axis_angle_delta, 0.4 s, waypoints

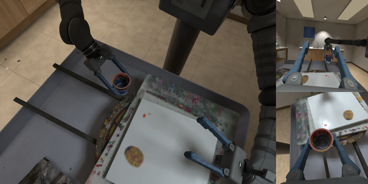R 562 -22 292, -5 68 -73, 100 9 1, 70. L 612 301 412, 10 -92 39, -98 -15 -9, 96. Camera 798 213 887, -37 -24 -90, -60 80 3

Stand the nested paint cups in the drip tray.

right position: -5.9 -15.2 -3.3; rotation: -0.06 0.09 0.99 5.6; gripper: 6.7
left position: 0.0 0.0 0.0
